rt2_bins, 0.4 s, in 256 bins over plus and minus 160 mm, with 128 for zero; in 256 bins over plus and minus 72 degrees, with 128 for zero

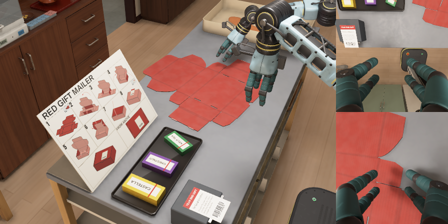R 712 -187 899, 40 24 -88, 0 -97 -26, 50, tips 19 -33 131, 19 33 131, -19 33 131, -19 -33 131. L 409 391 1172, 0 0 -100, 0 -100 0, 50, tips 19 33 131, 19 -33 131, -19 -33 131, -19 33 131. Base. Camera 252 1198 1764, 37 -67 -64, -88 -47 -1

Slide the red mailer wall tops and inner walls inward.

0 128 128 128 128 128 128 141 128 128 128 128 128 128 128 128 128 128 128 128 139 129 125 131 125 125 141 128 128 128 128 128 128 128 128 128 128 128 128 128 128 128
